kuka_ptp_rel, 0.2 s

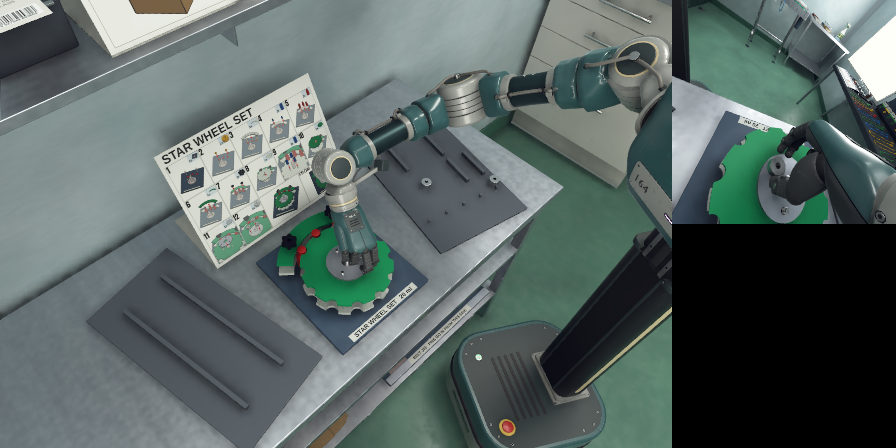R joints 45 40 -50 72 93 -83 -85, 526 -180 869, -2 -2 -100, -21 98 -1, 35, tips 15 22 124, 23 72 125, 6 73 125, -10 41 64, -21 39 58. Torso joints 781. Base. Camera 719 400 1812, -14 -58 -80, -98 22 1

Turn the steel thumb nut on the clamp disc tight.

PTP_REL {A1 1.07, A2 -1.42, A3 -0.43, A4 -1.63, A5 0.13, A6 -1.94, A7 -4.11}
GRIP(36.0)
SET_little({little_x 0.4, little_y -0.3, little_z 1.2})
